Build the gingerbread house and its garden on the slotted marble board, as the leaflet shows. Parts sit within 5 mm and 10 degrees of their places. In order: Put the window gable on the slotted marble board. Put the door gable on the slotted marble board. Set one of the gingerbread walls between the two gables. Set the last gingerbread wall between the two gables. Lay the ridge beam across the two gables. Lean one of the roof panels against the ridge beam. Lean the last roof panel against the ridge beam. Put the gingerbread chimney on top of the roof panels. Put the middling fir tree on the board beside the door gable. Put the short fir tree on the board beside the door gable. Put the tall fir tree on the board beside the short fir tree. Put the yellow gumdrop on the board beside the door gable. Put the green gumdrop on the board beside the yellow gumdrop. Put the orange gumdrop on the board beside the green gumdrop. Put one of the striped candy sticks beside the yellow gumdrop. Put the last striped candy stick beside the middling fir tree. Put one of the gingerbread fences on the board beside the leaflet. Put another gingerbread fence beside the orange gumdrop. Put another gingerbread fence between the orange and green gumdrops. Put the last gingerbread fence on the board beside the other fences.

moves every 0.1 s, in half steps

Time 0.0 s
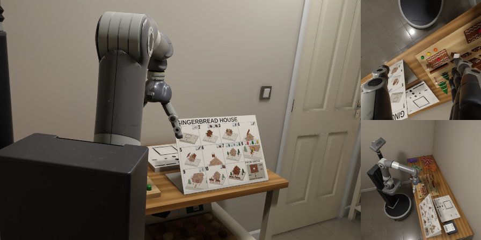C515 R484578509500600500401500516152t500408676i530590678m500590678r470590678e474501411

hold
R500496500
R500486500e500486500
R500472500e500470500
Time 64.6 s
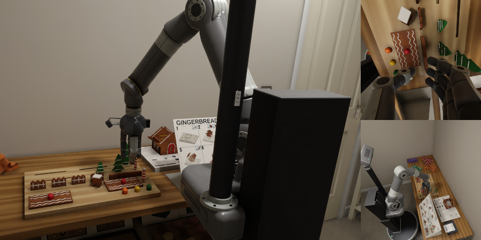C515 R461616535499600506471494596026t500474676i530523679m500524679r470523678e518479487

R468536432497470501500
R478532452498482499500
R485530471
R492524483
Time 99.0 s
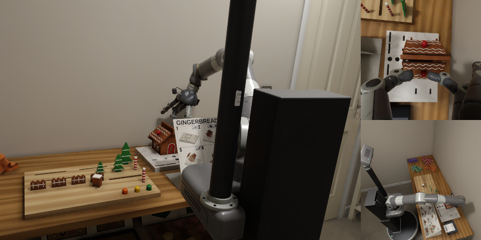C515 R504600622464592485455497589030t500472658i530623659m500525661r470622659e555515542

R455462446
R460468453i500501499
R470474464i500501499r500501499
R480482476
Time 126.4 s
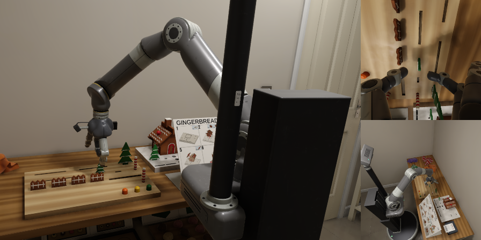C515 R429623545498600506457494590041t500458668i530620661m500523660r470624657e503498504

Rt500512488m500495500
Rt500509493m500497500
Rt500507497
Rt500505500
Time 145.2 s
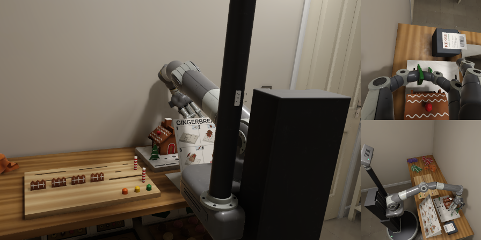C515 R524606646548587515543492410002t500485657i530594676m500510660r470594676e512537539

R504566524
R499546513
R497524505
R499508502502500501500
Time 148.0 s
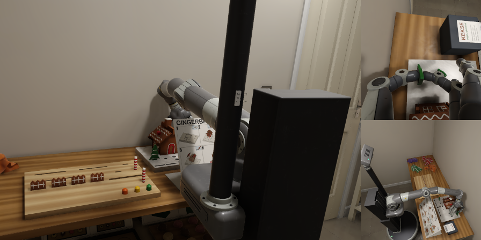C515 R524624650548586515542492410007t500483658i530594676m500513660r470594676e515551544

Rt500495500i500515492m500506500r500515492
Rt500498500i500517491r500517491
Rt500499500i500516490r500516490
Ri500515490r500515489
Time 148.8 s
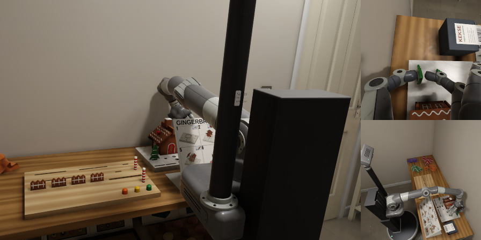C515 R524619649548586515542492410017t500479657i530622659m500519660r470623658e514549544

R501456489i500502498
R499448478i500502498
R496432465i500504496
R490422451i500504496
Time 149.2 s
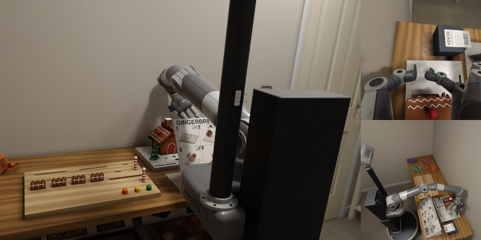C515 R524607645548586515542492409017t500479658i530622659m500519660r470624657e510536538

R484426449499498497500t500495500m500505500
R481446456499488497500t500494500m500507500
R478468466498476499500
R472480465496466498500
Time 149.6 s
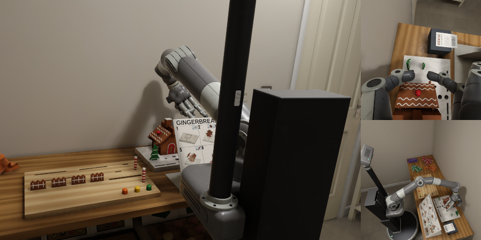C515 R519595635547586520551492414027t500474658i530622659m500524660r470624657e504519526

R464482459496460498500
R452478447497454501500
R445476437497446501500e514410418
R443474434496444498500e524414421
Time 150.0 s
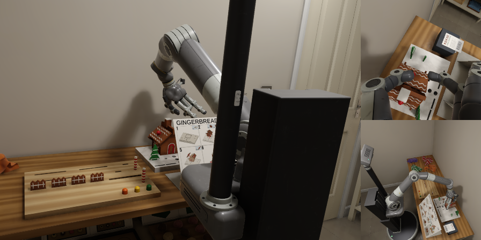C515 R509591624537586534578490438029t500473657i530622659m500526660r470624657e504501509

R440474435496444498500e532424427
R440474435496442500500e540432433
R443474434496442500500e547440440
R444474436497444501500
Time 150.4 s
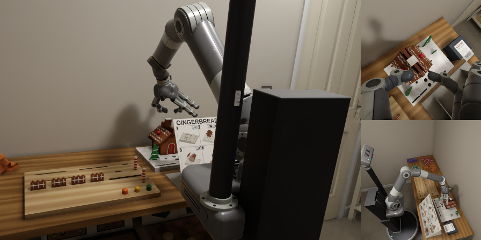C515 R497586612522587544596489474029t500473657i530622659m500526660r470624657e512485494

R444478439497444501500
R447482438496444500500
R450484437496444500500
R456488438496442500500
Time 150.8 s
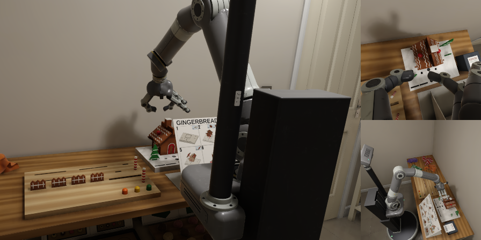C515 R483581596500588548597488523029t500473657i530622659m500526660r470624657e524476485

R460492439495442502500
R463496441495444502500
R465502442496444500500
R468508441496442500500
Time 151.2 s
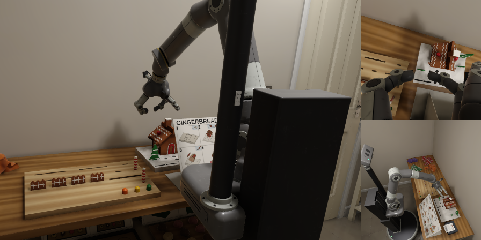C515 R474580582480589541577488563029t500473657i530622659m500526660r470624657e535472481

R471512438495442502500
R476520429496442500500
R477528421498442499500
R479540417498442499500
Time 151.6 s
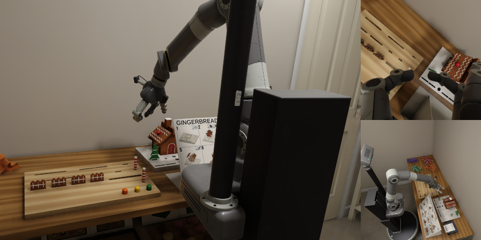C515 R467584566465590527541489590029t500473657i530622659m500526660r470624657e541470480

R485548418498442499500
R496558419498442499500
R502566419497442497500
R508574420497442497500
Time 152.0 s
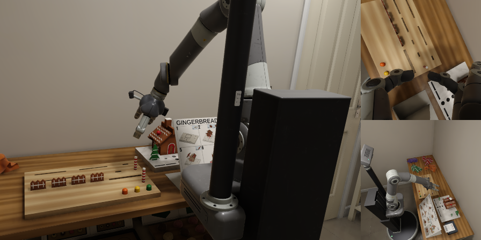C515 R465595550459590512503488599029t500473657i530622659m500526660r470624657e542471483

R511578419498442499500
R514580418498442499500
R514580418499442497500
R512578422499442497500
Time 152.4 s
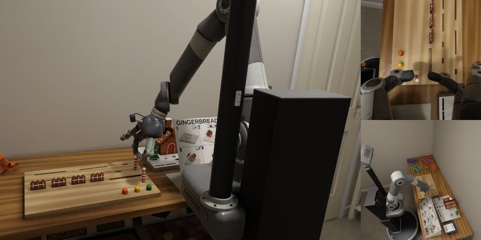C515 R468614529460591492454488588029t500473657i530622659m500526660r470624657e541474493

R511570428499446497500
R510554445499456497500
R507542461499470497500
R505536476500484500500
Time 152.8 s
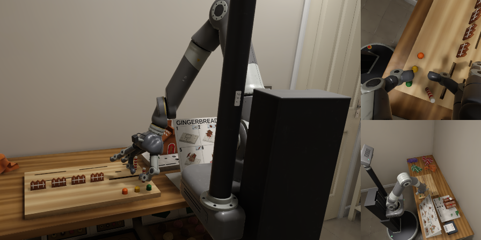C515 R470627516467592479427489568029t500473657i530622659m500526660r470624657e538480503

R504530482
R502516490
hold
hold
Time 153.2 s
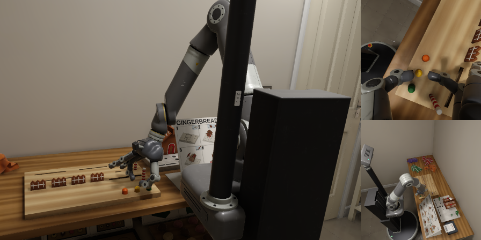C515 R470631513467592478425489566029t500473657i530622659m500526660r470624657e537482507

R502500501
hold
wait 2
R502500501
hold
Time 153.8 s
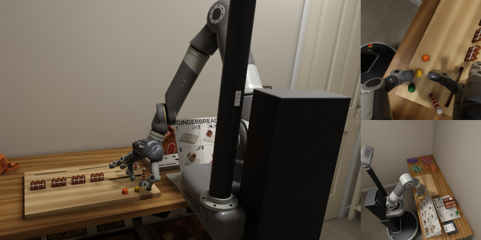C515 R471631514467592478426489566029t500473657i530622659m500526660r470624657e537482507

hold
R500502500
R498514499
R497526501499500497500
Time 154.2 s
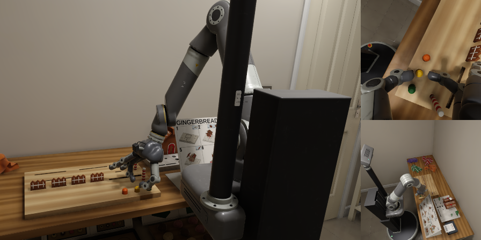C515 R471634513467592478426489566029t500473657i530622659m500526660r470624657e537483508

R497526501
R498520499
hold
R502502501
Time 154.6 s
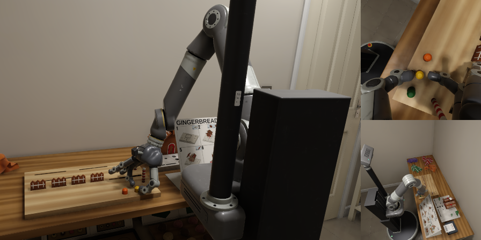C515 R470637514468592478425490566029t500473657i530622659m500526660r470624657e534486512

hold
Rt500505500i500503497m500496500
Rt500506500m500495500
Rm500495500
Ri500503497m500495500
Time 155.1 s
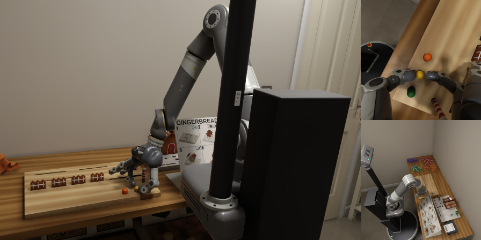C515 R471637514468592478425490566020t500478657i530621660m500521660r470624657e534486512

Rt500502500m500495500
Rt500502500m500495500
Rt500503500m500495500
Rt500504500m500495500
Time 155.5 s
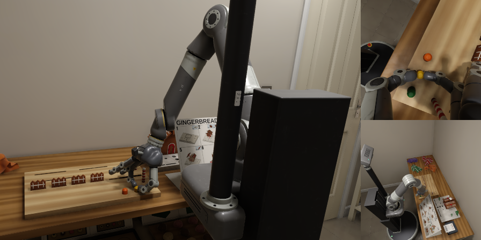C515 R471637514468592478425490566013t500480658i530621661m500516661r470624657e535486512

Rt500500499m500499499
Rt500500499i500501499m500497498r500495504
Ri500499501r500493506
Rt500502499i500498501m500496499r500492506
Ri500499501r500493506
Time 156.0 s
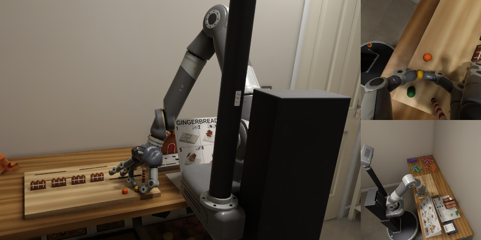C515 R471637514468592478425490566012t500479658i530619662m500515660r470618662e534486512

Rt500503499i500499501m500497499r500493505
Ri500496503
R500498500i500498501
R500486500
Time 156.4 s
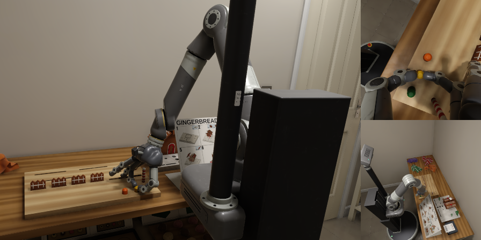C515 R471637514468592478425490566012t500480658i530615665m500515660r470611667e535486511

R500474500i500498501r500499500
R500466500i500495503
R499462502
R498450510
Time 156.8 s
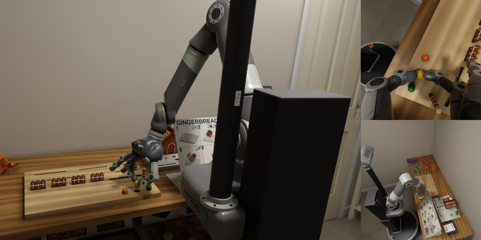C515 R470630514468592478426490566012t500480658i530612667m500515661r470610668e536481505

R499436517
R497420525
R497416534500502500500
R496432538500512500500
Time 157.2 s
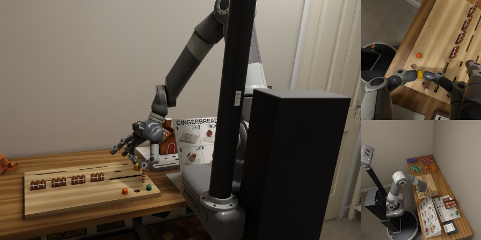C515 R470613519468592479426489566012t500480658i530611667m500515661r470610667e541474493

R496454538497524501500
R495464548497534501500
R496466562498540499500
R492462574500548500500
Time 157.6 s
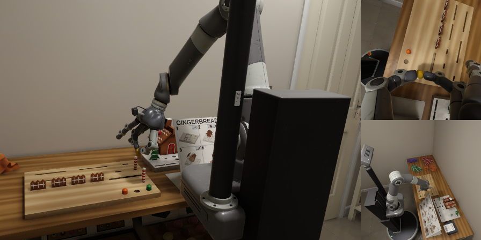C515 R469604530463592486444490582012t500480658i530611667m500515661r470610667e543472488

R492458584500554500500
R495456588500556500500
R495460588500556500500
R498466585500556500500
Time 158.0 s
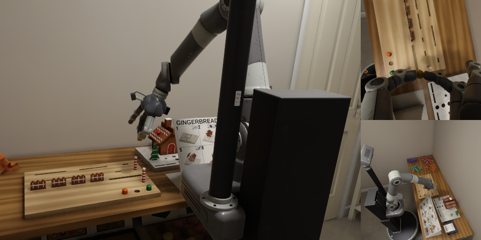C515 R467595550461592502484491598012t500480658i530611667m500515661r470610667e543472486

R503474579500556500500
R509482570500552500500
R515490562502548501500
R522500561503548499500
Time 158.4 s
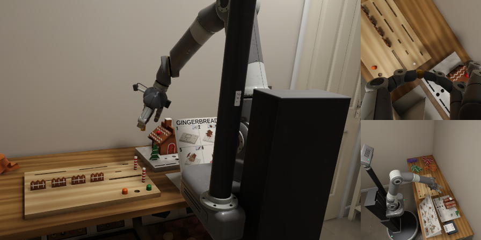C515 R469590566465592516524492597012t500480658i530611667m500515661r470610667e540472487

R529508562501546498500
R541520563500546500500
R554534565502550501500
R569550561502552501500
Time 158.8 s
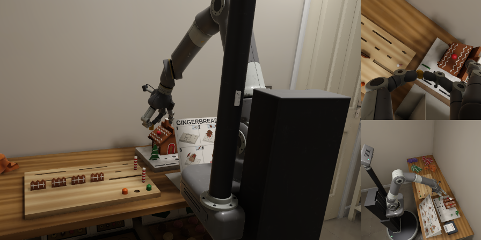C515 R479595581473592527558493581012t500480658i530611667m500515661r470610667e536474491

R578564556502554501500
R576570551500556500500
R568568545500554500500
R558568540503546499500
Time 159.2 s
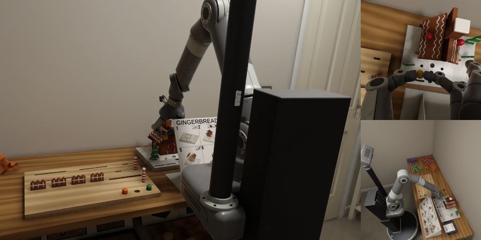C515 R495609593486592535586494551012t500480658i530611667m500515661r470610667e529480498

R550568539503536499500
R541572539501520498500
R531572538
R518558528
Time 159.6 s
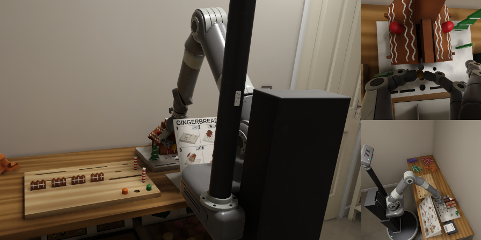C515 R504625602493592537593493535012t500480658i530611667m500515661r470610667e524488510

R505540518
R499520506
hold
hold
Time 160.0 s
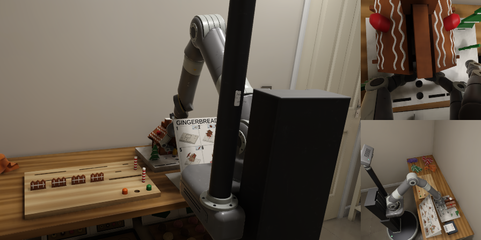C515 R505630604493592538593493536012t500480658i530611667m500515661r470610667e524492514

Rt500502500m500496498
hold
hold
R498500499
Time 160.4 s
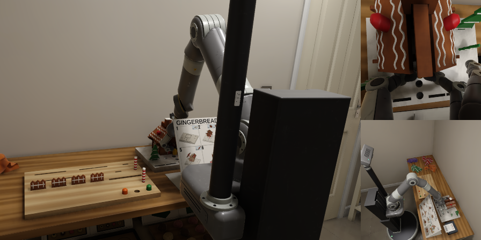C515 R505630604493592538593493536012t500480658i530611667m500515660r470610667e524492514

hold
hold
hold
R500502500
R496506498501502498500
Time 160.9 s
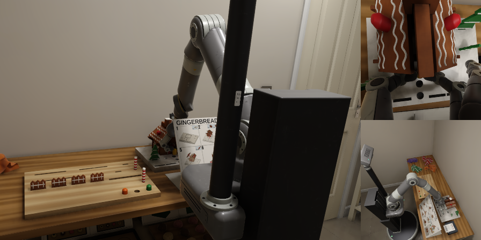C515 R505630604493592538593493536012t500480658i530611667m500515660r470610667e523492514

R495510497503502497500
R495510497
R498510499501500498500
R502510501
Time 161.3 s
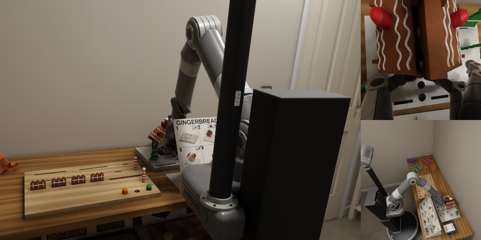C515 R504633604494592539593491535012t500480659i530611667m500515660r470610667e520494514

R500510500
R500510500
R502512501
R502510501
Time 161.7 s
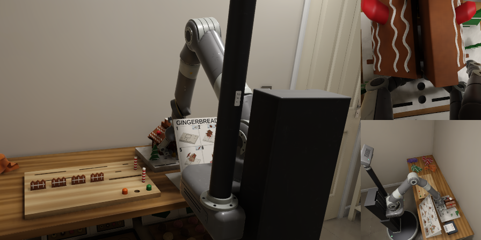C515 R504635604495592539593491535012t500480659i530611667m500515660r470610667e519495516

R500504500
hold
hold
hold
Rt500501499m500498499
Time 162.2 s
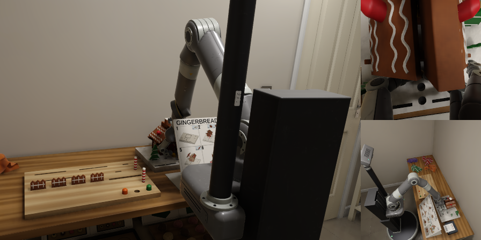C515 R504636604495592539593491535012t500480659i530611667m500515660r470610667e519495516

R500498500t500499500m500501500
Rt500498500m500502500
R501496498t500497500m500503500
R503482493t500492500i500505497m500510500r500505497
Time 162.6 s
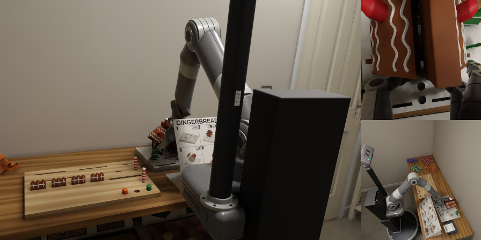C515 R504635603495592539593491535016t500478659i530611667m500517660r470610667e520495516

R507466485t500494500i500509494r500509494
R511452481i500510493r500510493
R512444479i500508494r500509493
R507450485i500505496
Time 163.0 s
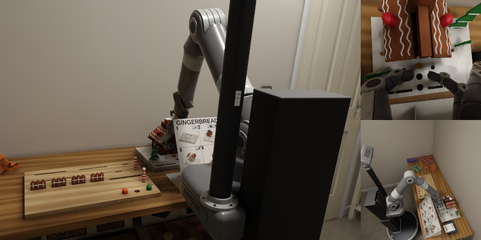C515 R506624599494592540593491535030t500473658i530623659m500525661r470622659e522488508

R503456493t500499500r500504497
R501444498
R500428500i500501499
R496422494
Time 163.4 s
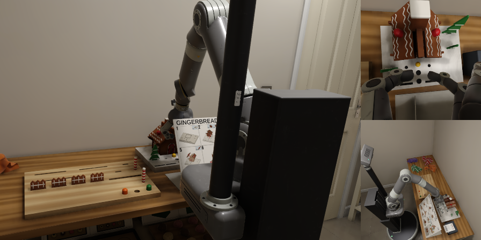C515 R506610599494592540593491535030t500472658i530624657m500525661r470625657e525482500

R491428487
R486444483497492497500
R483462479495482496500
R483476479494472493500
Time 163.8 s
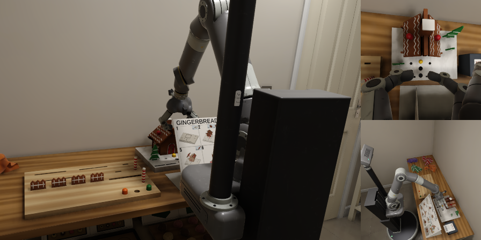C515 R504600595493592538591490541030t500472658i530625657m500525661r470625657e528477492

R483482479493464492500
R480482477493458492500
R478484472491454491500
R475486464492450490500
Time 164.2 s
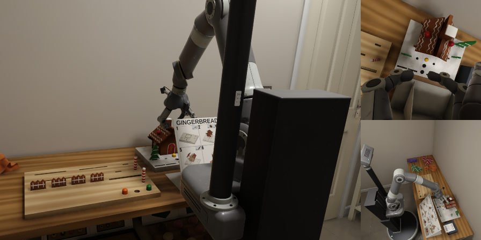C515 R498596588488595529569487571030t500472658i530625657m500525661r470625657e533475491

R470486460492448490500
R470490455490448489500
R469492453490448489500
R472496447489448490500
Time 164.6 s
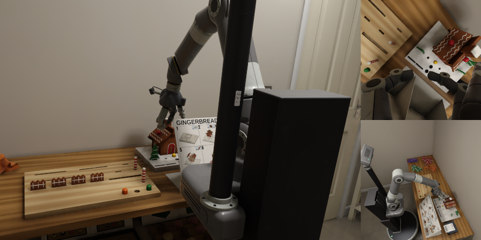C515 R492593578487598517533488593030t500472658i530625657m500525661r470625657e535474489

R474498442490446489500
R478502437492446488500
R478506433497448488500
R480508429501448487500
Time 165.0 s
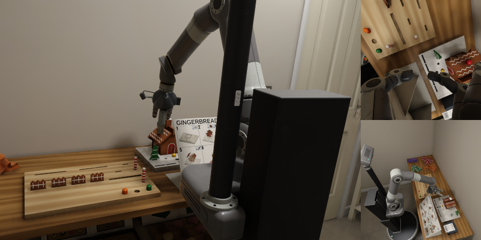C515 R487594563491599510491490599030t500472658i530625657m500525661r470625657e536473486

R484510424504446486500
R487516419505446485500
R488518417506448487500
R490522421506448487500
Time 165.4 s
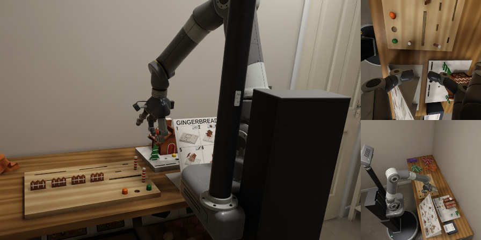C515 R484598545497599512451488586030t500472658i530625657m500525661r470625657e538470479

R493524424504446486500
R494526433504448486500
R496530443506450487500
R496532452505454489500
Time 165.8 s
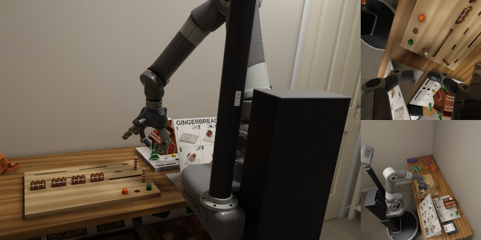C515 R483604531501599517420491559030t500472658i530625657m500525661r470625657e539469474

R496538456504462491500
R495560454503480495500
R496580452
R497588463498500499500
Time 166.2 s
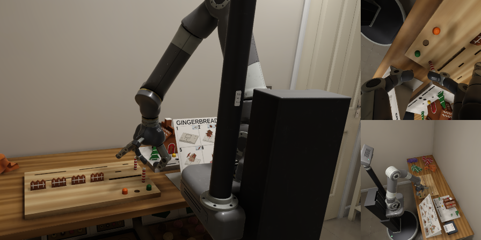C515 R482619521503598518412494548030t500472658i530625657m500525661r470625657e532471476

R499582478
R500564491
R502542496
R503520499
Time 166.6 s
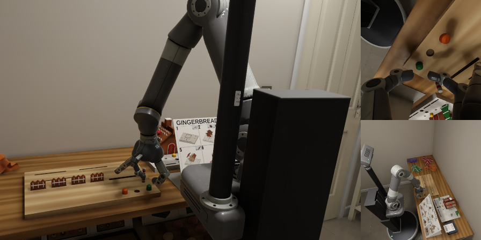C515 R482631519503598518412494548030t500472658i530625657m500525661r470625657e520477481

hold
R500500500
hold
R500502500
R499512502
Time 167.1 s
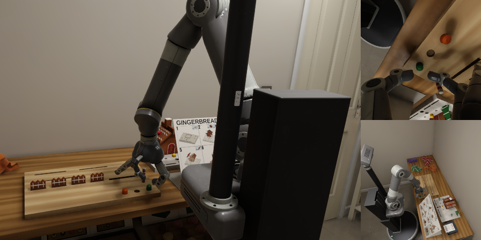C515 R482632519503598518412494548030t500472658i530625657m500525661r470625657e520477482

R499524502
R499526502502500501500
R500520500
R503510499
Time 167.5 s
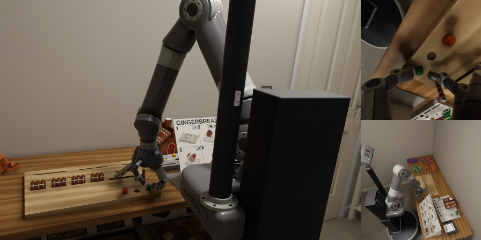C515 R481636520503598518412493548030t500472658i530625657m500525661r470625657e515480483

hold
R500500500
Rt500505500m500495500
hold
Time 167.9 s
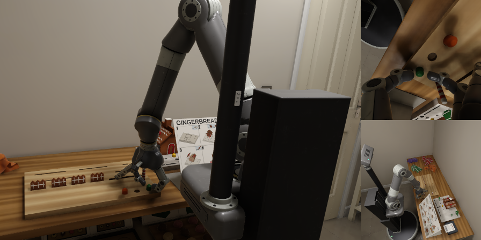C515 R481637519503598519412493548026t500474658i530625657m500523661r470625657e514480483

Rt500505500m500494500
Rt500504500m500494500
Rm500494500
Rt500503500m500494500
